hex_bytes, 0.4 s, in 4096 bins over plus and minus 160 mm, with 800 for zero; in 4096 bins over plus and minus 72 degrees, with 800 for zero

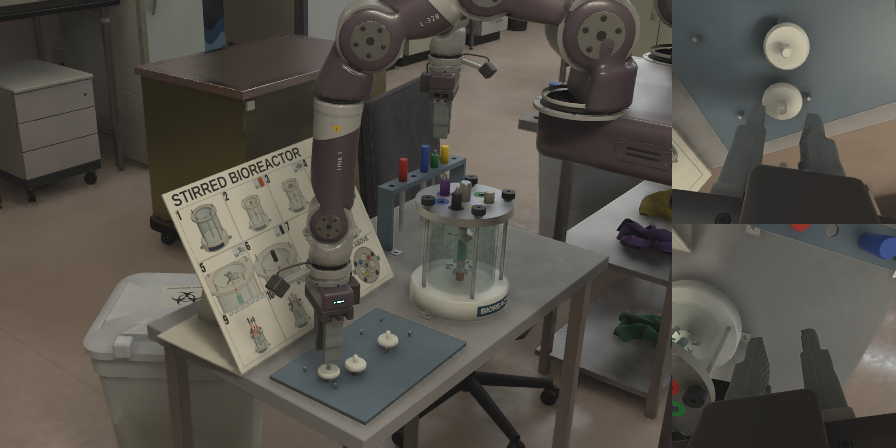R 216 511 1660, 0 100 -1, 25 1 97, 27. L -10 711 1149, -1 100 0, 32 0 -95, 29. Base. Camera 782, 0 40 92, 100 0 0

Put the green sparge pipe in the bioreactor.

8C3C909018017FC675B69800800800800800800B10800800800
